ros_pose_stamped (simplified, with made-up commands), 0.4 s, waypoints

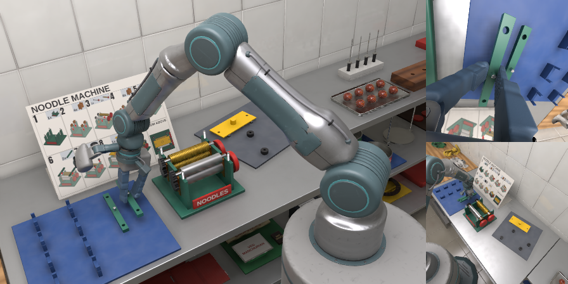R 611 245 50, 6 22 -97, 22 95 23, 17. Base. Camera -326 705 928, 62 -54 -57, -68 -73 -5
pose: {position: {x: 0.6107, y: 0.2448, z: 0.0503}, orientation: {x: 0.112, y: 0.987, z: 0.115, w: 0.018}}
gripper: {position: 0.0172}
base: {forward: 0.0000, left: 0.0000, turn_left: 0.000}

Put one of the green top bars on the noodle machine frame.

pose: {position: {x: 0.5669, y: 0.1532, z: 0.1630}, orientation: {x: 0.105, y: 0.988, z: 0.115, w: 0.011}}
gripper: {position: 0.0003}
base: {forward: 0.0000, left: 0.0001, turn_left: 0.000}
